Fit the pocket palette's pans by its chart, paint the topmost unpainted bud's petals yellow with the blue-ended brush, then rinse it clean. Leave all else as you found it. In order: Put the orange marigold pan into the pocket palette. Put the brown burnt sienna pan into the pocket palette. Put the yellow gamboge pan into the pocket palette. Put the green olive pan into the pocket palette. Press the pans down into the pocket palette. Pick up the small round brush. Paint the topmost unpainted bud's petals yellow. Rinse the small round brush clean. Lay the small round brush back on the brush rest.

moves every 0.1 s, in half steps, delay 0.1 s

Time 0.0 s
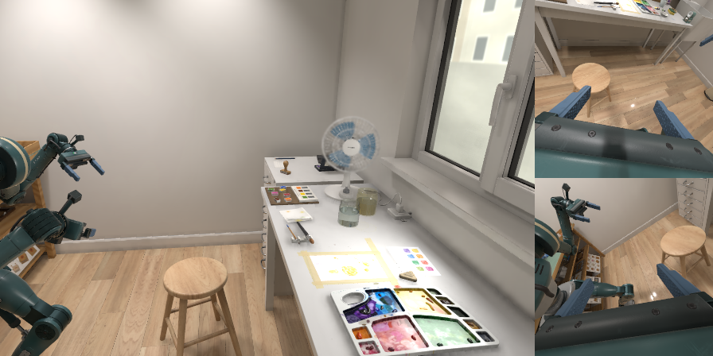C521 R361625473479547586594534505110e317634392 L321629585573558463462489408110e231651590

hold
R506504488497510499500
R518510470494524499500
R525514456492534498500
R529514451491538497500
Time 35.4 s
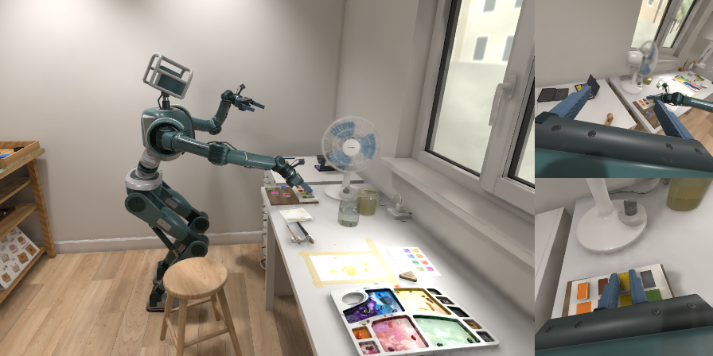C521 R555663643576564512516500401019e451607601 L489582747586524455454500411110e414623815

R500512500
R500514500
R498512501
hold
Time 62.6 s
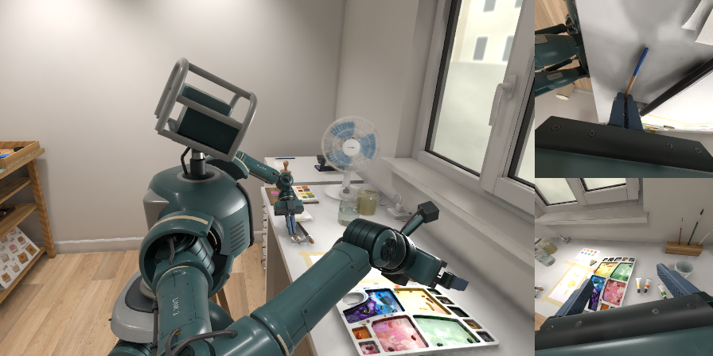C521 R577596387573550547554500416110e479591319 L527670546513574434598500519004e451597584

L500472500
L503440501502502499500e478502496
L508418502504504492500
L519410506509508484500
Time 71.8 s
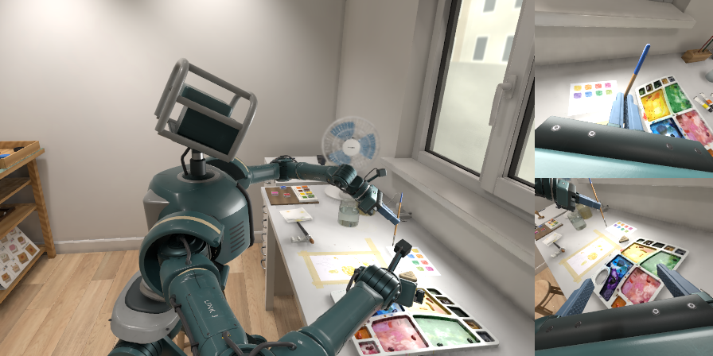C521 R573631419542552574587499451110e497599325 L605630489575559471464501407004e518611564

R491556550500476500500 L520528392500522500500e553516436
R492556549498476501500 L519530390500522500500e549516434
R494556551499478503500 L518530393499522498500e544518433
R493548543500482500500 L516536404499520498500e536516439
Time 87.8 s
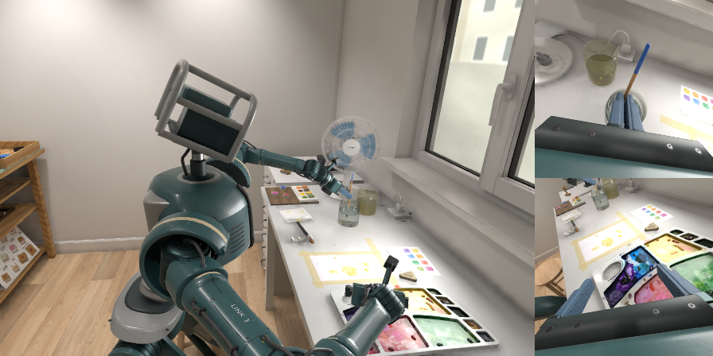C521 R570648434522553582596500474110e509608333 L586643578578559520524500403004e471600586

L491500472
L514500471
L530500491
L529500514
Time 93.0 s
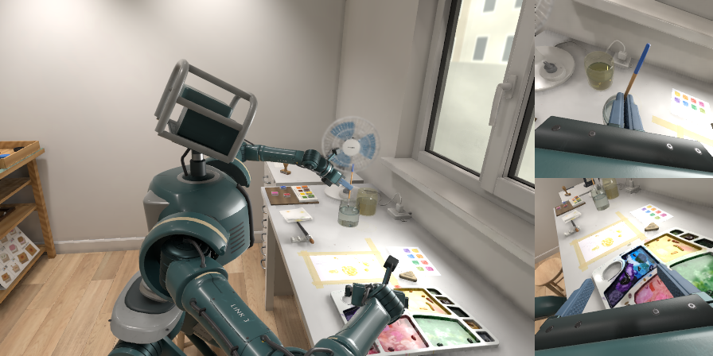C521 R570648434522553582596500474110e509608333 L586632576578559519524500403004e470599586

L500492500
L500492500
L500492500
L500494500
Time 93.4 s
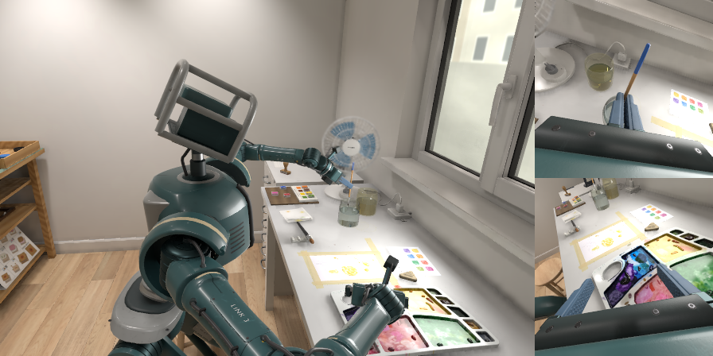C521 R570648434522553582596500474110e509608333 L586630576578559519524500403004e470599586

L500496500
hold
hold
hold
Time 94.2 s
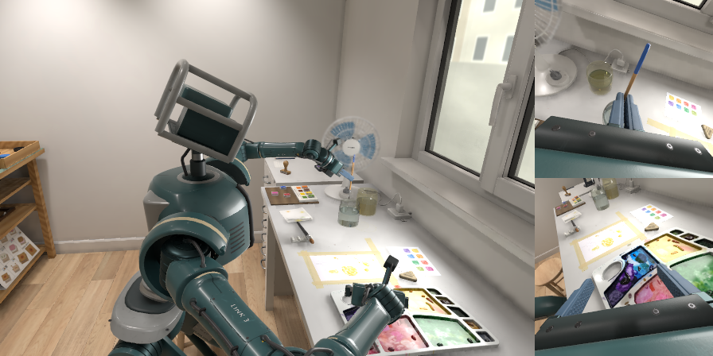C521 R570648434522553582596500474110e509608333 L586620575578559519524500403004e471599586

L518468417500518500500
L522492398500522500500
L522508388500522500500e554518490
L522510388500522500500e555512489
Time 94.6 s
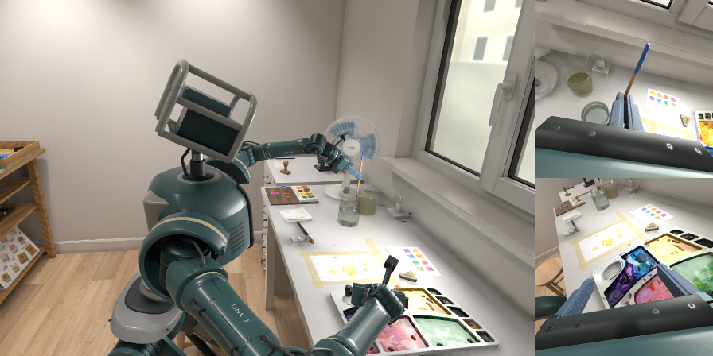C521 R570648434522553582596500474110e509608333 L590615557580559509511500401004e479603585

L522514390500524500500e558514482
L523518389500524500500
L522522390500522500500
L522524390500522500500
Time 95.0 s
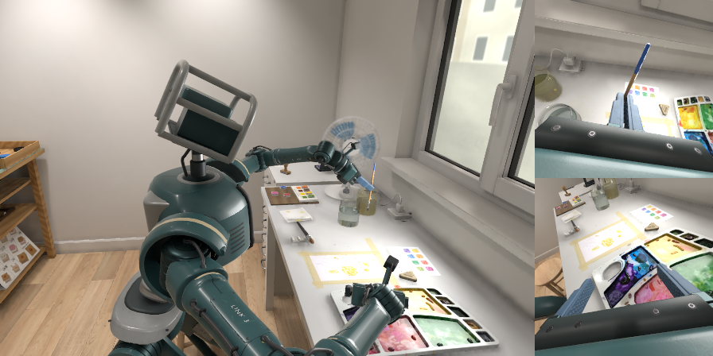C521 R570648434522553582596500474110e509608333 L595618534581559496495500400004e491606581

L522528390500522500500
L523530392499522498500
L522530395499522498500
L521530393500522500500
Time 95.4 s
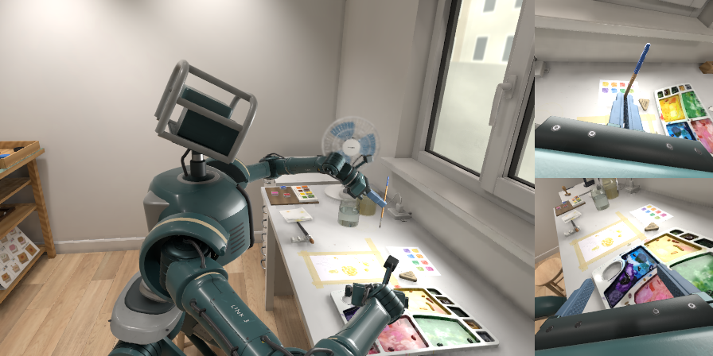C521 R570648434522553582596500474110e509608333 L600624509579559482478500403004e508613572

L519528394500522500500e554516455
L519528394500522500500
L521528396500522500500
L520530392500522500500
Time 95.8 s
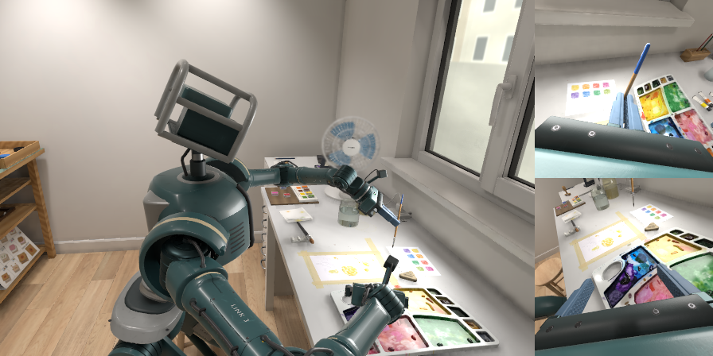C521 R570648434522553582596500474110e509608333 L605630487575559470463500407004e519617562

L521530393499522498500
L521528396499522498500
L519530397500522500500
L518532403500520500500
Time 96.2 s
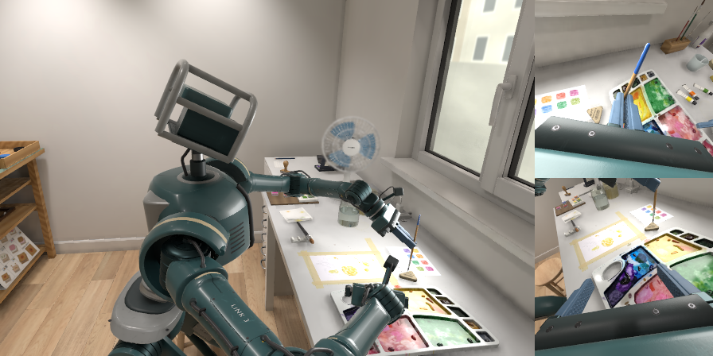C521 R570648434522553582596500474110e509608333 L609636465569559459448501414004e529621548

L513542428500514500500e522516451
L508550458500508500500e508516473
L503548486
L499536496
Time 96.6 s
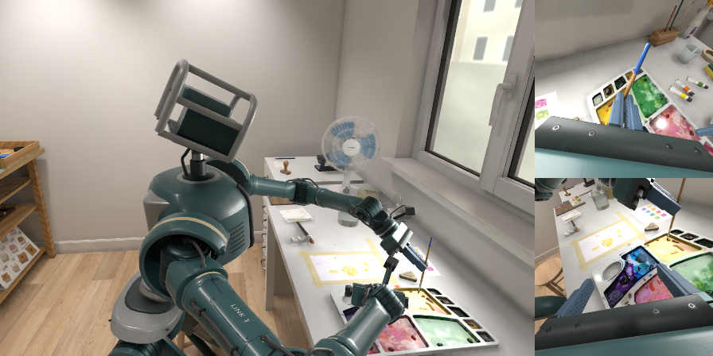C521 R570648434522553582596500474110e509608333 L611645454566559454442500418004e532624541

L500526500
L500516500
hold
hold
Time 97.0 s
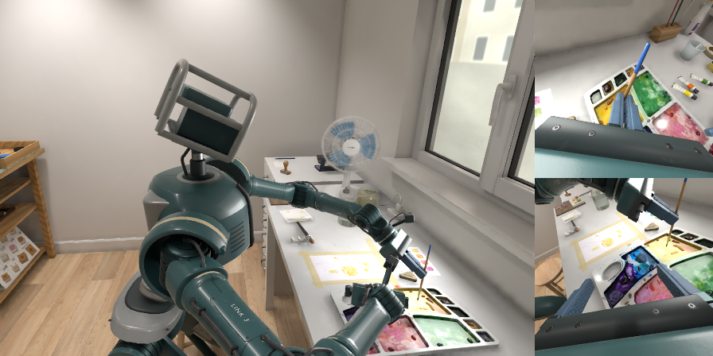C521 R570648434522553582596500474110e509608333 L611649454566559454442501418004e531626541

hold
L494506492
L491506487
L497506495
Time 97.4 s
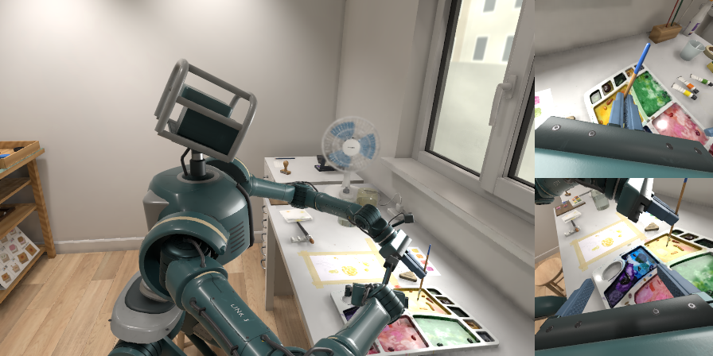C521 R570648434522553582596500474110e509608333 L610649453567559454442501418004e531627540

L506506513
L513506523
L515506521
L506506508
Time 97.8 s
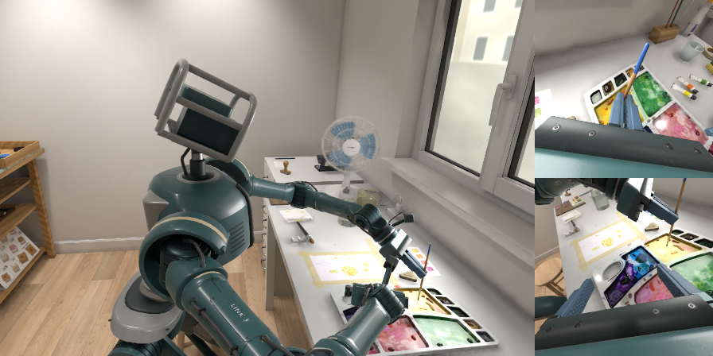C521 R570648434522553582596500474110e509608333 L612649455566558453442500418004e531626542

L494506492
L485506481
L484506480
L494506495
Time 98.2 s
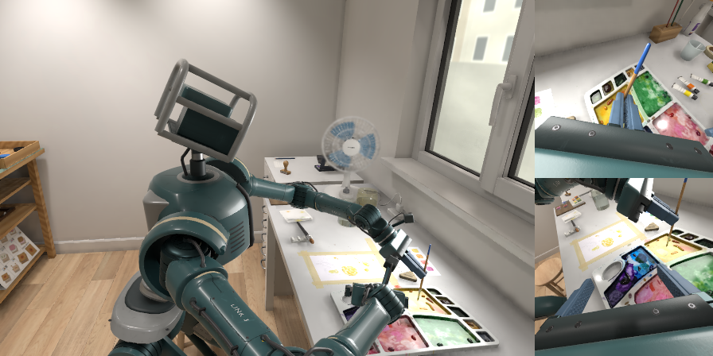C521 R570648434522553582596500474110e509608333 L611649453567558454443501418004e531627541

L507506510
L515506521
L516506523
L506506508
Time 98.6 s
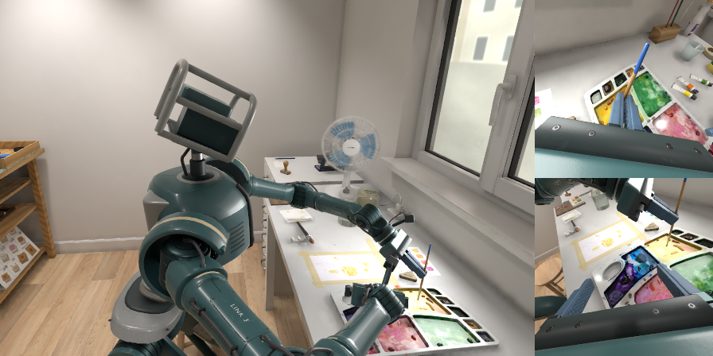C521 R570648434522553582596500474110e509608333 L612649455566559453442500418004e531626541

L492506491
L485506481
L485506479
L495506493
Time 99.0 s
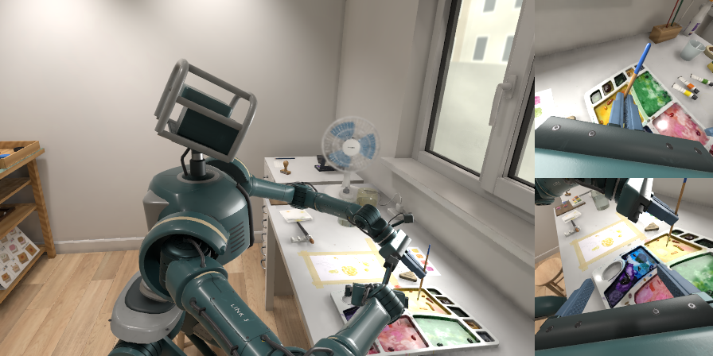C521 R570648434522553582596500474110e509608333 L611649453567558454443501418004e531627541

L507506510
L515506521
L516506523
L504506509
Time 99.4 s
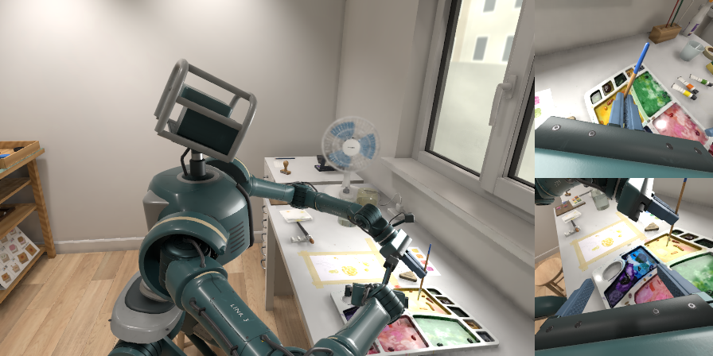C521 R570648434522553582596500474110e509608333 L612649455566559453442500418004e531627541

L493506493
L485506481e504498495
L485506479
L495506493
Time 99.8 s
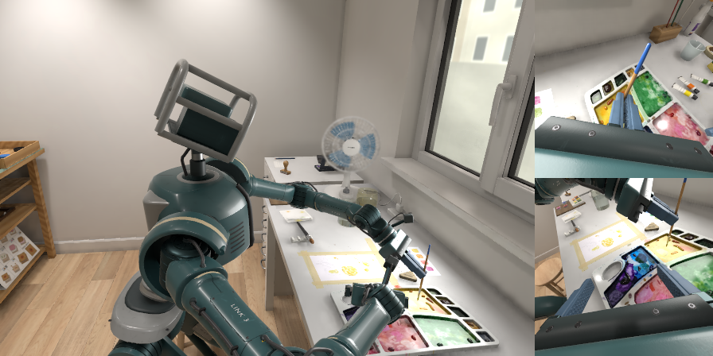C521 R570648434522553582596500474110e509608333 L611649454567558454443501418004e531627541

L507506510
L515504521
L515504521
L505504507
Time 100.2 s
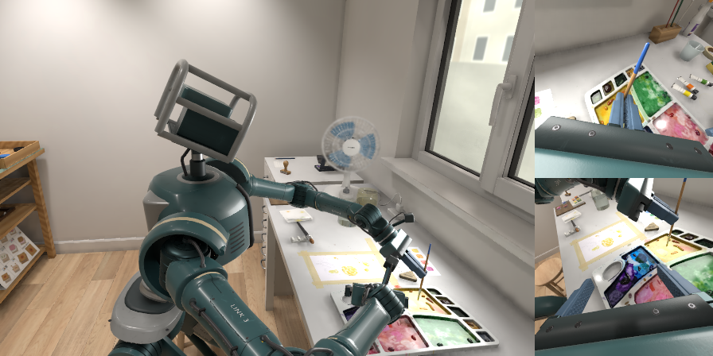C521 R570648434522553582596500474110e509608333 L612649455566559453442500418004e531626541

L494504492
L492504491
hold
L498504497
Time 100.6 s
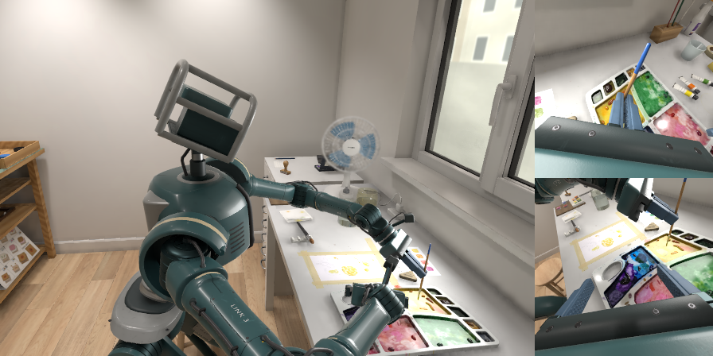C521 R570648434522553582596500474110e509608333 L611649455567559454443501418004e531626541

hold
L499502498
L499482498
R502502506 L498460504
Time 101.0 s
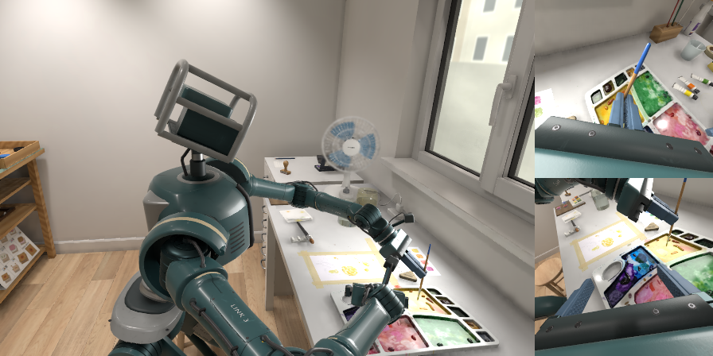C521 R570648434522553582596500474110e509608333 L611649454566559454442501418004e531626541

R512506538 L492448520
R522512575 L483458543
R527516596 L475478566
R527518596 L470490579500498500500
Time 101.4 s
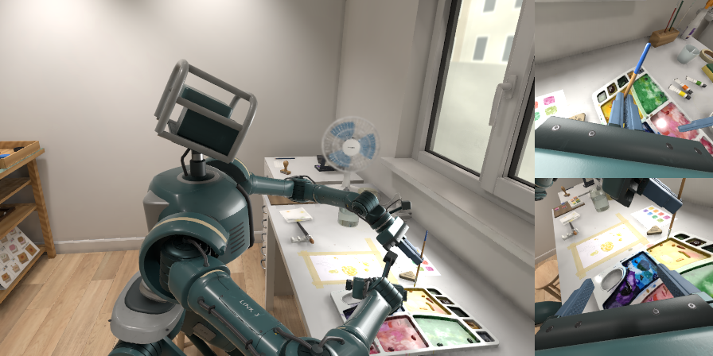C521 R573650444522553582597500474110e515608338 L609640460566559454443501418004e530622545

R526518594 L467500586
R528516593 L467502586
R527518596e552494586 L466502589500498500500e440482571
R527518596 L466502589
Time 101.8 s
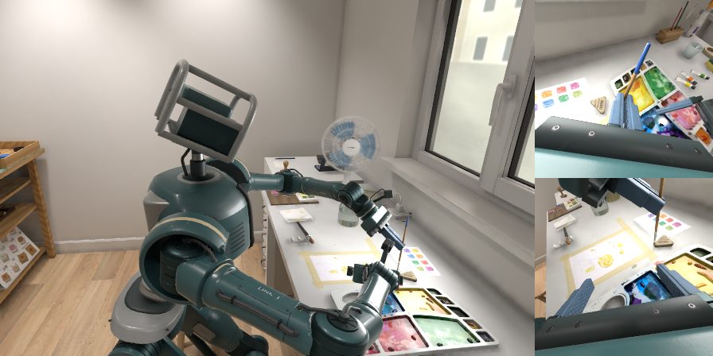C521 R578654464522553582597501474110e527609354 L602640478567559455443501417004e520621559

R525520589 L467502586
R524524581 L469506582500498500500
R519530567 L475520563
R516532552 L484534540
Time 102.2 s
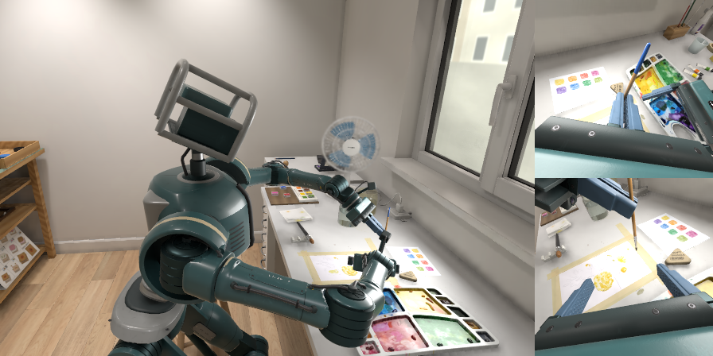C521 R584659484522553582597501474110e536612375 L594641497568559456445501416004e504617574

R511528536 L494538519
R507518524 L497528507
R504508512 L500514500
hold
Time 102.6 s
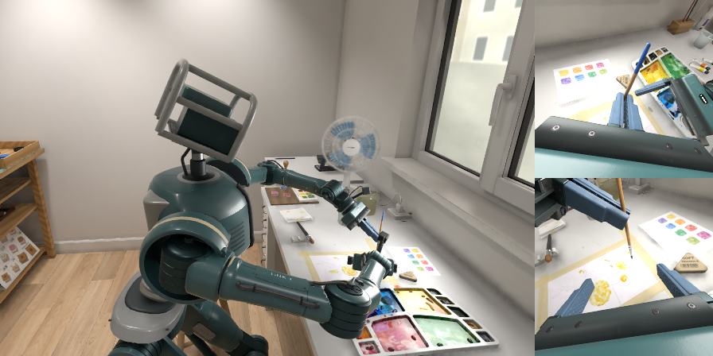C521 R585663489522553582597501474110e536615382 L593647499568559456445501417004e501618575

hold
hold
L500500500
hold
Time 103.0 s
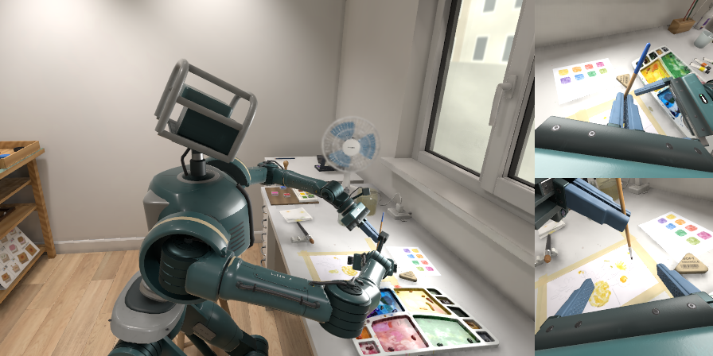C521 R585663489522553582596500474110e536615382 L593647499568559456445501417004e501618575

hold
L502504499
L501506497
L501508497
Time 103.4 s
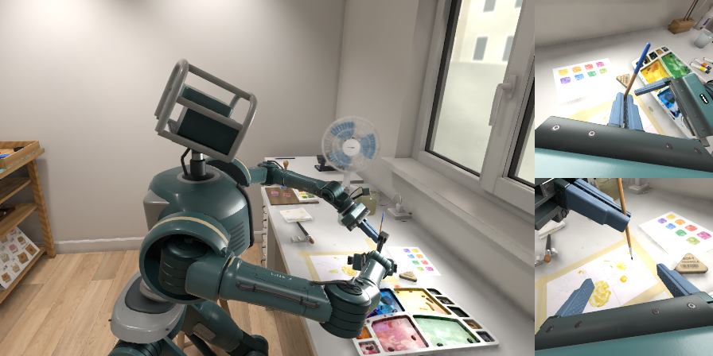C521 R585663489522553582596500474110e536615381 L594648499568559456445501417004e501618575

L500508500
L500510500
L500508500
L500506500
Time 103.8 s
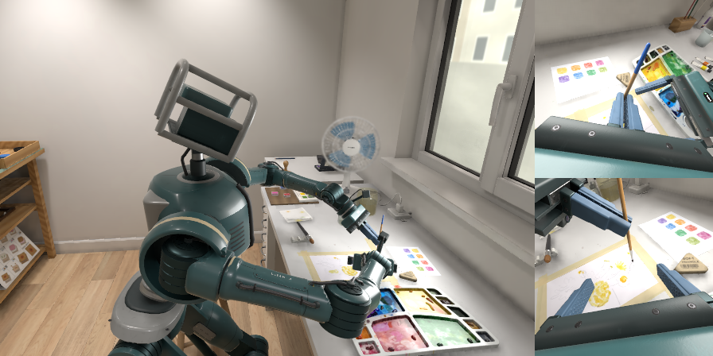C521 R585663489522553582596500474110e536615381 L594650499568559456445501417004e501619575

hold
L500504500
hold
hold
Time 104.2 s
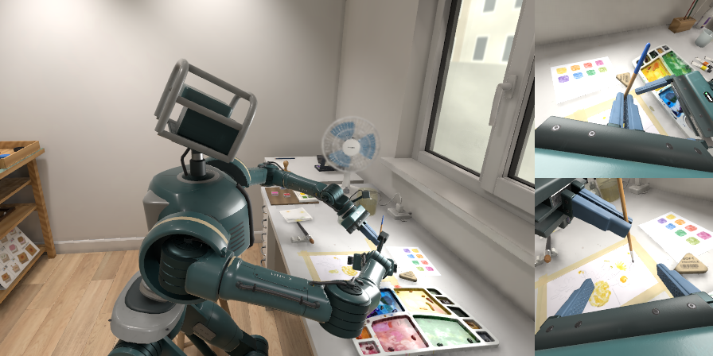C521 R585663489522553582596500474110e536615381 L594650499568559456445501417004e501619575

L500500500
L500496500
L499498496
L502502492
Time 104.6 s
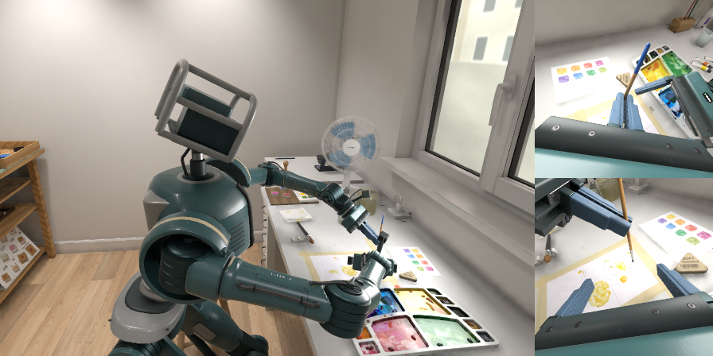C521 R585663489522553582596500474110e536615381 L594649499568559456445501417004e501619575

L504502492
L507500500
L508500502
L508500502
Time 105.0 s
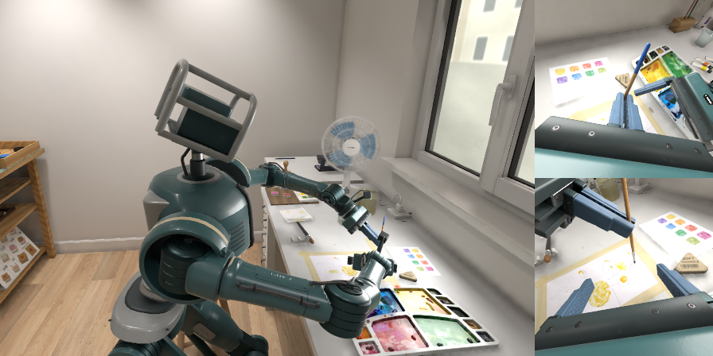C521 R585663489522553582596500474110e536615381 L594650498568559456445501417004e502619574

L502500499
L493500500
L489500502
L491500504
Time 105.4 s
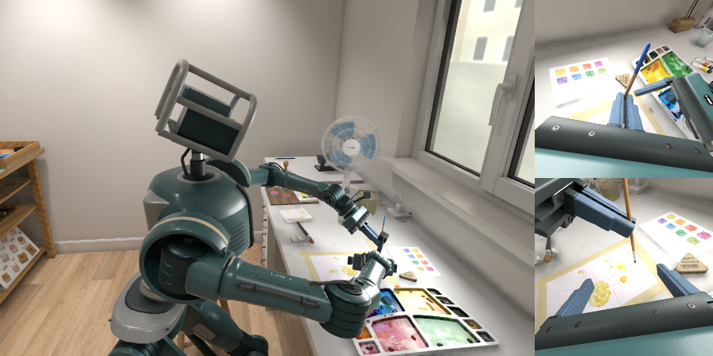C521 R585663489522553582596500474110e536615381 L594650498568559456445501416004e502619574

L498500504
L505500504
L508500504
L507502503
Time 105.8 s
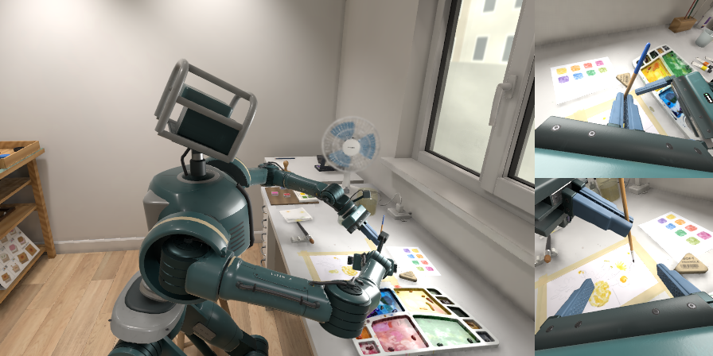C521 R585663489522553582596500474110e536615381 L594650499568559456445501417004e501619575

L500500500
L494500499
L492500498
L493502500
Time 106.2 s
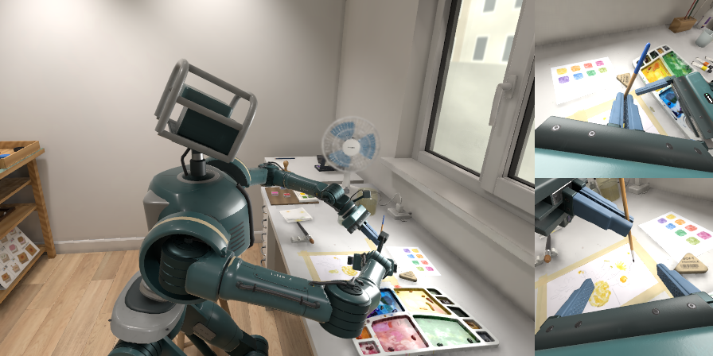C521 R585663489522553582596500474110e536615381 L594650499568559456445501417004e501619575

hold
hold
hold
R492480471 L500482500
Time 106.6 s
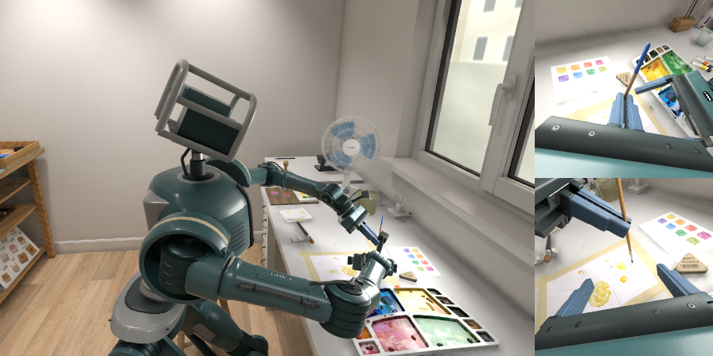C521 R585663489522553582596500474110e536615381 L593650499568559456445501417004e501619575

R484460441 L501462497
R479456417 L506454481e520484494
R474468409 L516460460e538494478
R472478403 L527476437500502500500
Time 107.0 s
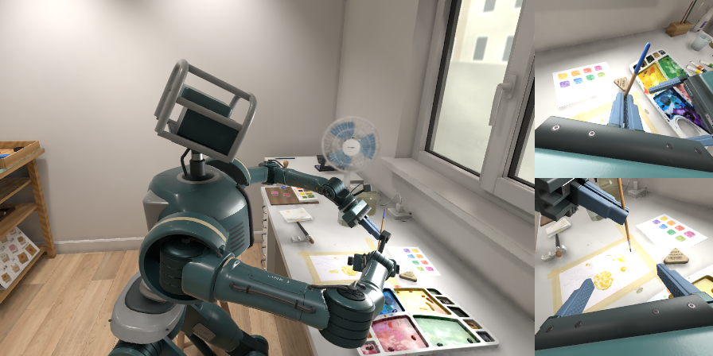C521 R582656477523553582596500473110e535610371 L594643496568559456445501417004e502617575

R472480400 L530490421
R470484397 L533498414
R470482397 L535498413500502500500
R470482400 L535496413
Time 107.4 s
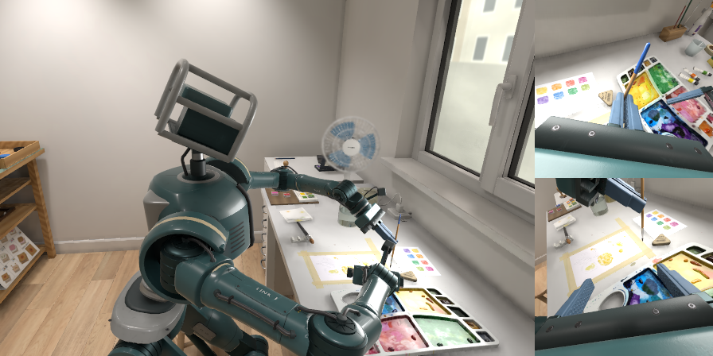C521 R576652456523553582596500473110e526608351 L601641480567559455444501417004e515620565

R471482401 L535496413e557504431
R474486413 L533498414
R481490433 L532500420499502498500
R489494464 L526518436
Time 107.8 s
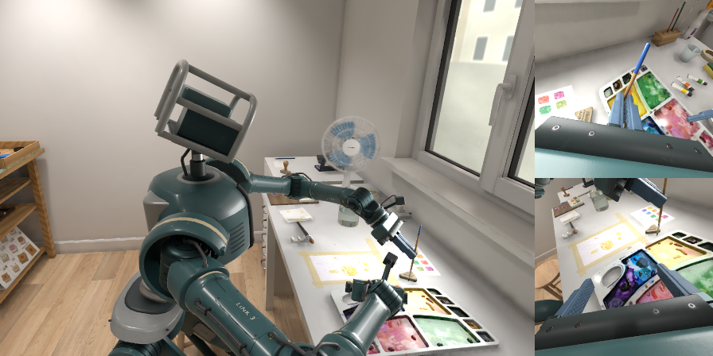C521 R571648435523553582596500473110e510609334 L609640460566559454443500418004e530622547

R495498486 L518534456
L508542480500500500500
L503538493
L500526500
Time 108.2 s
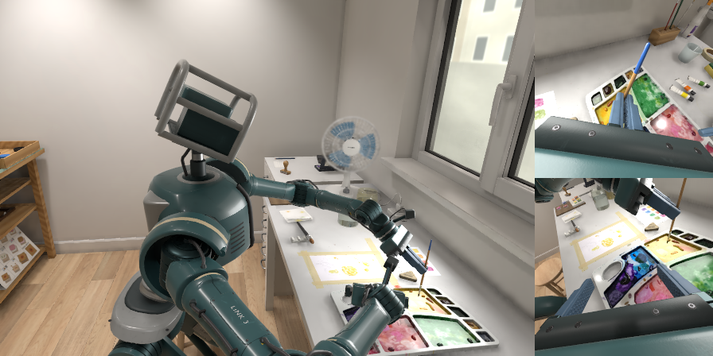C521 R570648434522553582596500474110e509609333 L611646454566559454442501418004e532625541

L500516500
L498508501
hold
hold
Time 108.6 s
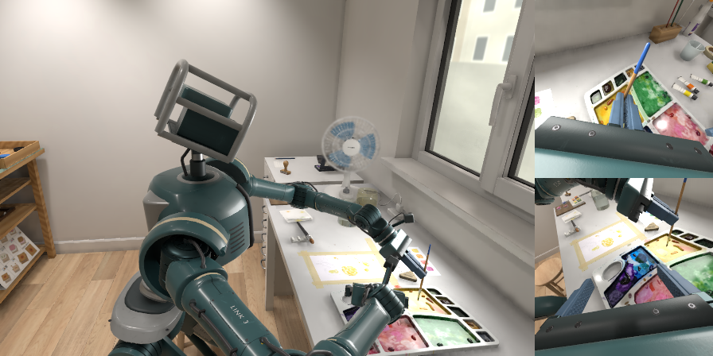C521 R570648434522553582596500474110e509609333 L611649454567558453442501418004e531627541

hold
L494506492
L491506487
L495506493
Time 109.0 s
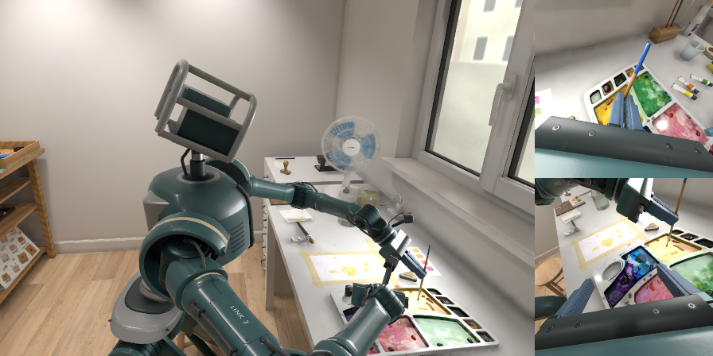C521 R570648434522553582596500474110e509609333 L611649453567558454442501418004e531627541

L505504511
L513504523
L516504523
L505504507
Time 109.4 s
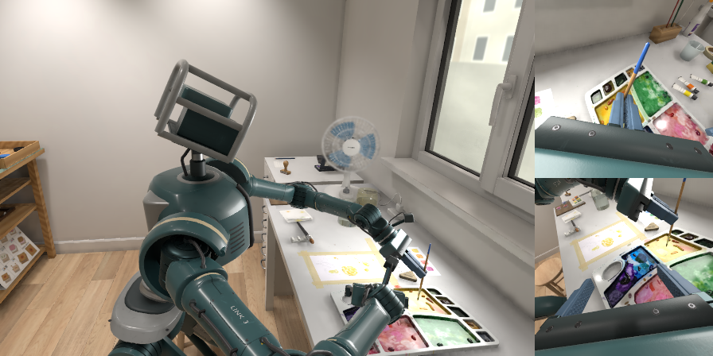C521 R570648434522553582596500474110e509609333 L612649455566558453442500418004e531627541

L492504488
L485504479
L485506479
L495504493
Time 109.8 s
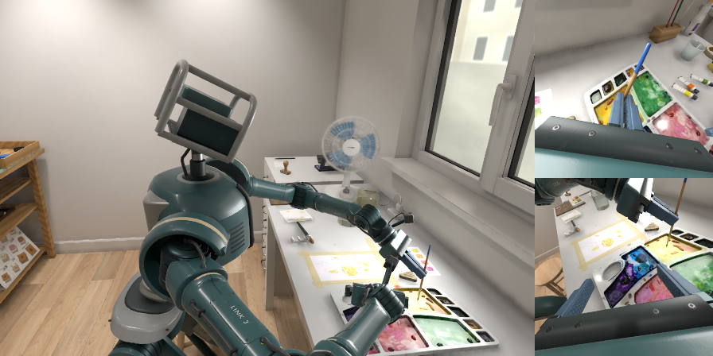C521 R570648434522553582596500474110e509609333 L610649453567559454443501418004e531627540

L507504510
L515504521
L516504523
L505504507
